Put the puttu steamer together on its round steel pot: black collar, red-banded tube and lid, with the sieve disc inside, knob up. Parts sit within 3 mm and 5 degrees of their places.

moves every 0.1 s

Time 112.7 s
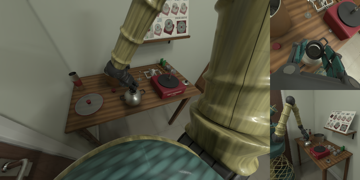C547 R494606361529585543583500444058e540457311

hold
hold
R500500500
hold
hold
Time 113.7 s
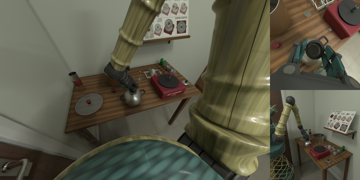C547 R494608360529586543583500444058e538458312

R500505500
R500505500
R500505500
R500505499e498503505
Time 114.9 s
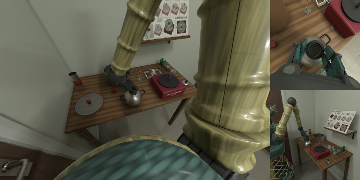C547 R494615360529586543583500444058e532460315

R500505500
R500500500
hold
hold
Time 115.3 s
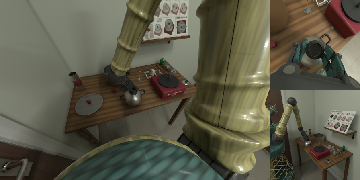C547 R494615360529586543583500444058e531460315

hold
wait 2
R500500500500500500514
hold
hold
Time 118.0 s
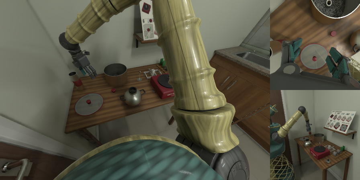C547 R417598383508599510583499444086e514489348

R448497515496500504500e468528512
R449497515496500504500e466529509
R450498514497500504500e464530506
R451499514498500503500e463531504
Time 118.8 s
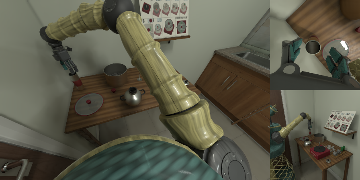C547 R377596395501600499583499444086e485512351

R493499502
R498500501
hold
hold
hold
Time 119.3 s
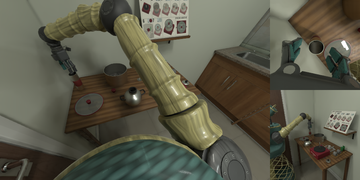C547 R375596396500600500583500444086e484513351

R502505498
R503512496
R502521497
R500527499e499511506
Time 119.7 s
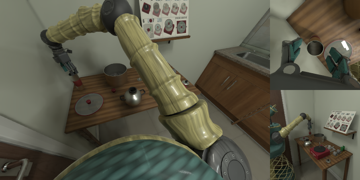C547 R376601395500600500583500444086e484514352

R500526500
R500520500
R500513499
R500508499
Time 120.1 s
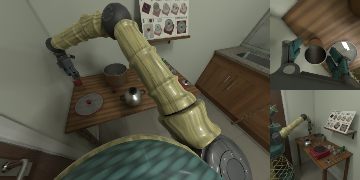C547 R376610395500600500583500444086e483518354

R501504500
hold
R500499500
R499499500500500500460
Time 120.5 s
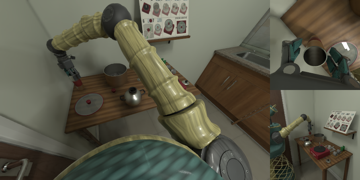C547 R376611395500600500583500444086e483518354

R500500500500500500460
R500500500500500500461
hold
hold
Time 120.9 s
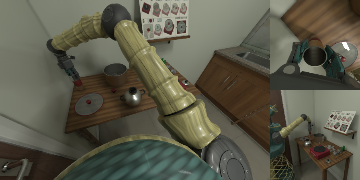C547 R376611395500600500583500444057e483518354

hold
R500495499
R502489499
R512480497500499500500
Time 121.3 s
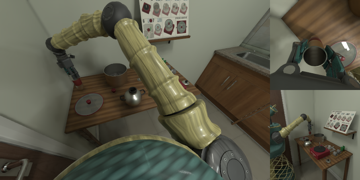C547 R377608394500600500583500444057e483517353

R523473494500498500500e526477502
R535472491500497500500
R543475489499497500500
R546477487499497500500
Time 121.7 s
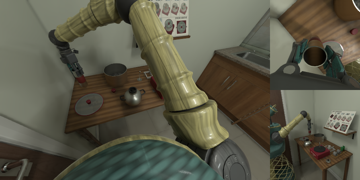C547 R392597390499600500585501448057e498504353

R546479487499496499500e545473500
R546481488500496499500e546477500
R547482488499497499500e547478498
R548482487499497499500e547479496
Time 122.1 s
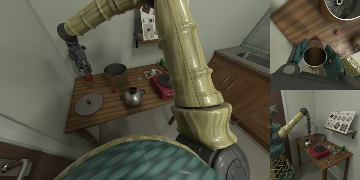C547 R413589385500600500588500452057e519493353

R548482487499496500500e548481494
R548483487500496500500e548483493
R548484487500497499500e548486493
R548484487499497499500
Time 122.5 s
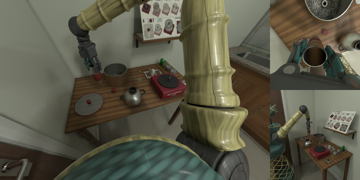C547 R434582379499600501590501457057e540485350

R548485488499497499500
R548486488499497499500e549492490
R548486487500497499500e551496490
R549488487500497499500
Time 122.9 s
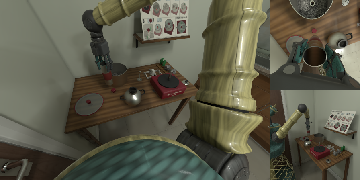C547 R455576373500600501592501462057e562481345

R550489487499497500500
R550491486499497500500e553503487
R550494486500497499500e552506487
R549497487e549508486
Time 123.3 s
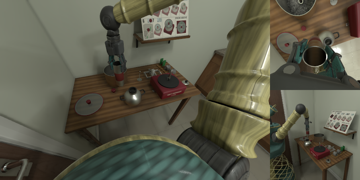C547 R474574368499600501594501465057e585482339

R546499488499498499500e548511486
R540501489e541512488
R532503492e532510490
R522503495e522507493
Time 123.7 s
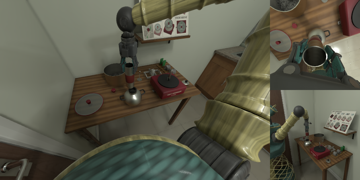C547 R493574363500600500594500467057e604487333

R513502496e514505496
R506500498
hold
hold
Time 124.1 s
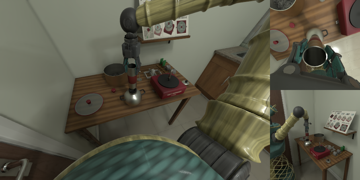C547 R495575363500600500594500467057e607489332

hold
hold
R500501499
R500503498
R500504498
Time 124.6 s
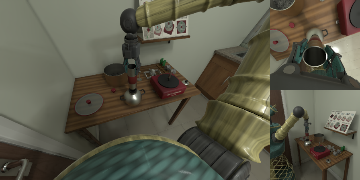C547 R495576362500600500594500467057e607489332

R499504498
R499504499
R500505499
R500505500
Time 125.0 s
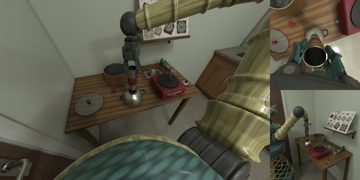C547 R495578362500600500594500467057e607489333

R500504500
R499504499
R499505499
R500505499
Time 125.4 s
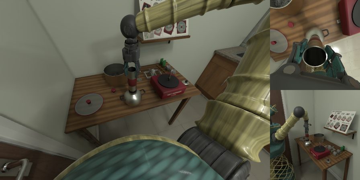C547 R495580362500600500594500467057e606489334

R500505500
R500505500
R499505499e501504504
R499505499
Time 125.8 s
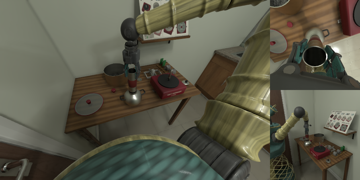C547 R495583362500600500594500467057e606490335

R500505500
R500499500
hold
hold
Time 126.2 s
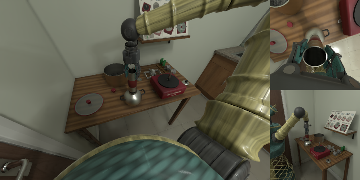C547 R495583362500600500594500467057e606490335

hold
hold
hold
R500500500500500500517
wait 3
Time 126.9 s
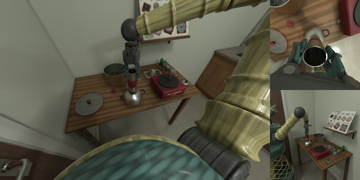C547 R495583362500600500594500467057e607490335

hold
hold
hold
hold
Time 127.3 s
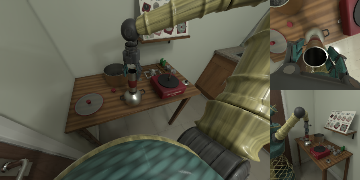C547 R495583362500600500594500467074e606490335

R499494500
R499487500
R499477499
R501471502501499500500e505496492
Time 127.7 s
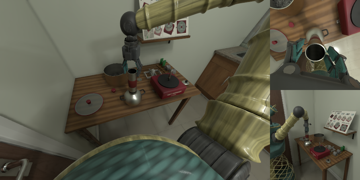C547 R495576362500600500594500467074e607488333

R505478519503496499500e506502497
R510493536505493498500e503506504
R510507545507491498500e501509509
R509516545508491498470e500511512
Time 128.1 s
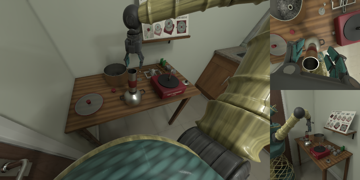C547 R499573375502600507597500476074e609490333

R509522543508491498500
R509526542508491499500
R509527542508491499500e501515514
R508528540508491499500
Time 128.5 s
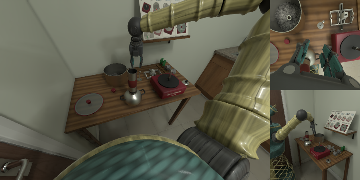C547 R503585396502598519600500491044e609496339

R508529539507491500500
R508529539507492500500
R508529539507492500500e501518514
R508529540507493500500e502520515
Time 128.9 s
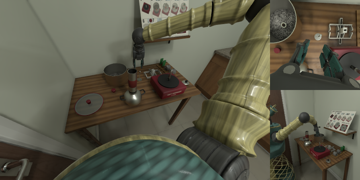C547 R507597413499596528600500503044e609503345

R507529538506494501500
R507526535505494501500
R506522529
R505518523502498500500
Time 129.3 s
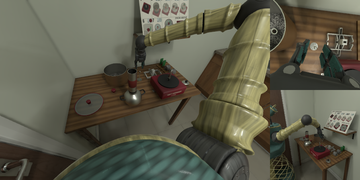C547 R510608428497594533600500509044e608510351

R503512516
R501508509
R500503504e501504502
R500500501501500500500
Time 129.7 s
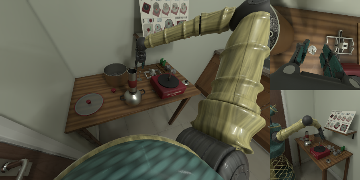C547 R510611432497594534599500510044e607512353

hold
hold
R499500499
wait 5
R499499499
hold
hold
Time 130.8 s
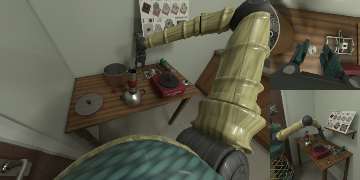C547 R510611431497594534599500510044e607512353

hold
R500507500
R500514500
R500519500
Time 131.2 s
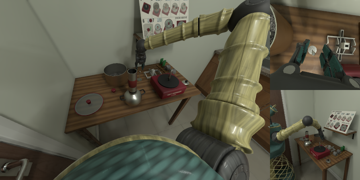C547 R510614432497594534599500510044e606513354

R500519500e498508506
R500515499
R500510499
hold
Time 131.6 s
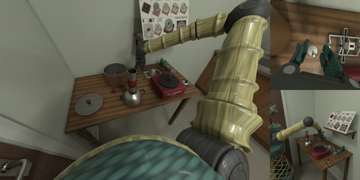C547 R510621432497594534599500510044e605515356

hold
R499499500500500500463
hold
hold
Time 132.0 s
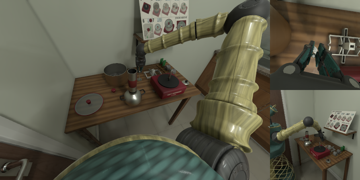C547 R510621432497594534599500510013e605515356

R500500499
hold
hold
hold
R500494500
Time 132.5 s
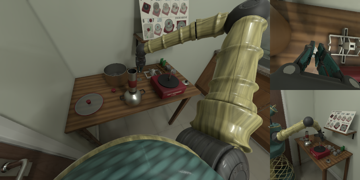C547 R510621432497594534599500510013e605515356

R499488499
R498475493500499500500
R497465486e510489487
R496457478498499500500e512488485
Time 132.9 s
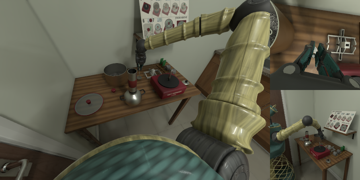C547 R510611429496594534599500511013e608512352

R495456473497499499500e510486484
R494454472497499499500e508484483
R493453473496499499500e506484484
R493452474495499499500e504484485
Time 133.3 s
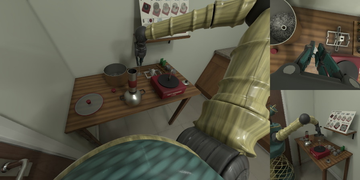C547 R508594418496595531599500512013e612505345

R494453474495499499500e502484485
R493453473495498499500e501485486
R493453473494498499500e500485487
R492454472494499499500e498484487
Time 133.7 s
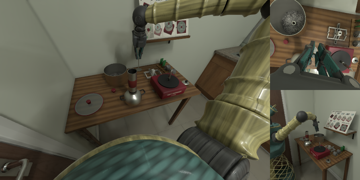C547 R505571405497597523599500515013e613499338

R492455471494499499500e497484487
R491456469494498499500e496484487
R491459466494498499500e496487489
R489467461495499499500e500498498
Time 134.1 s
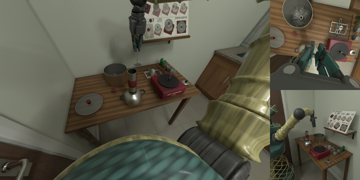C547 R502552392497599515598500518013e612492333

R488476458495499499500e501502501
R490488461495499499500e501507506
R491496466e502508507
R493501476498499500500
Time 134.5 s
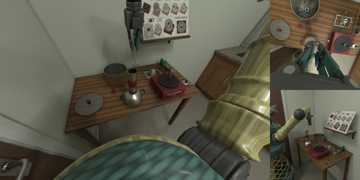C547 R498545375498599510598500519013e613494334

R495502484
R497501492
hold
hold
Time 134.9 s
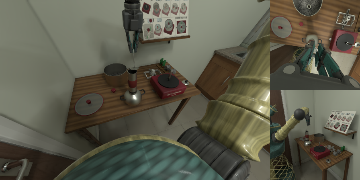C547 R497546371498600509598500519013e613494334

hold
hold
hold
R498500499
R495501499
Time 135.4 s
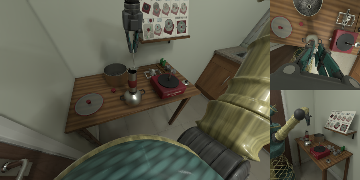C547 R497546371498600509598500519013e613494334

R494502499
R494502499
R496502499
R496503499
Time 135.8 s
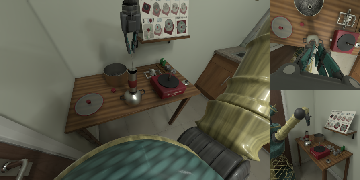C547 R494547371498600509598500519013e611493335

R497504499
R498505499
R499504501
R499504503
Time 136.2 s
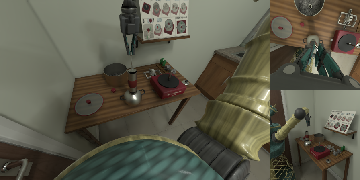C547 R493549371498600509598500519013e610493335

R499504503
R499504503
R500504501
R500505500e501504503
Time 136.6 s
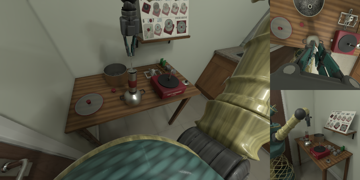C547 R493551372498600509598500519013e610494336

R500505499e501504503
R500504499
R499502499
hold
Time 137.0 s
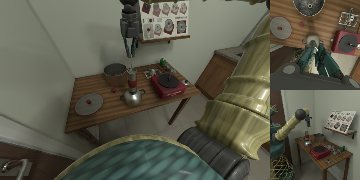C547 R493553372498600509598500519013e610495337

hold
hold
R501502497502500500500
R501506494506500501500
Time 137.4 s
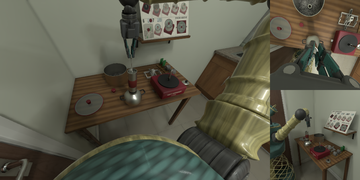C547 R494554371498599511598500519013e611495336

R502511490509500502500
R502515488511500502500e513511500
R502520487512500502500e514518506
R502525489512500502500e511514504
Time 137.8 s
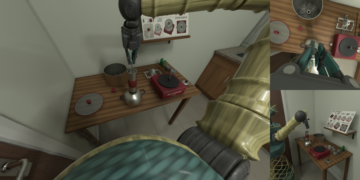C547 R494562366495596528598500519013e616498336

R502526491508500502500e506508502
R501525494504500501500e503506504
R500520498
R499513500
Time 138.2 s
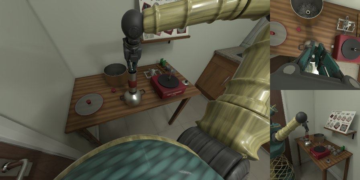C547 R495572364494594534598500519013e617501337

R500505499
R500501499
hold
hold
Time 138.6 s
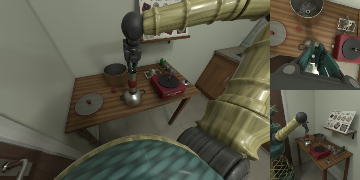C547 R495573365494594534598500519013e617502338

hold
R499499499500500500510
R499499499500500500507
hold
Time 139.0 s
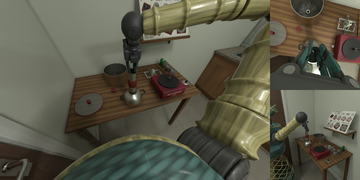C547 R495573364494594534598500519020e617501338

R500500500
hold
hold
hold
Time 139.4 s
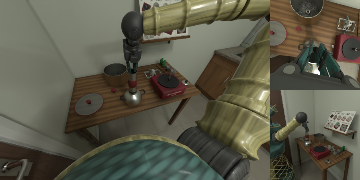C547 R495573365494594534598500519020e617501338

R499492500
R503485501
R519484505e521515493
R536487510e539540498
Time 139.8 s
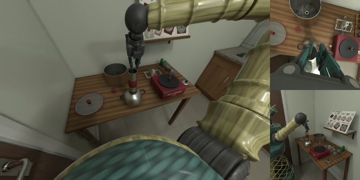C546 R498568366494594534598500519020e622503336

R549495515e547553496
R552501517500500500530e547552489
R551504515e544551485
R551506514e540554485
